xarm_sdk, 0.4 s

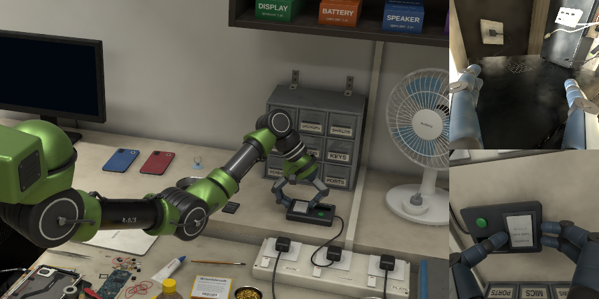R 666 -618 829, -1 -5 -100, 0 100 -5, 46, tips 0 -32 129, 12 31 130, -12 31 130. L 486 220 692, 84 0 -54, -54 0 -84, 126, tips 0 75 145, 12 -74 147, -12 -74 147. Camera -824 -802 1674, 88 23 -42, 27 -96 3
right.set_servo_cartesian([666.0, -617.8, 828.7, -177.1, -0.3, 179.7])
right.set_gripper_position(307)
right.move_thumb(0.0, -31.9, 129.1)
right.move_index(11.5, 31.0, 130.5)
right.move_middle(-11.5, 30.6, 130.3)
left.set_servo_cartesian([485.5, 219.9, 691.6, -122.8, 0.1, -90.0])
left.set_gripper_position(850)
left.move_thumb(0.0, 75.2, 145.4)
left.move_index(11.5, -74.1, 146.5)
left.move_middle(-11.5, -74.1, 146.5)

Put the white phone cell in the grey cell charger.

right.set_servo_cartesian([665.6, -617.6, 857.5, -177.1, -0.3, 179.7])
right.set_gripper_position(310)
right.move_thumb(0.0, -31.4, 128.8)
right.move_index(11.5, 31.2, 130.4)
right.move_middle(-11.5, 30.4, 130.2)
left.set_servo_cartesian([485.5, 220.1, 691.6, -122.8, 0.0, -90.0])
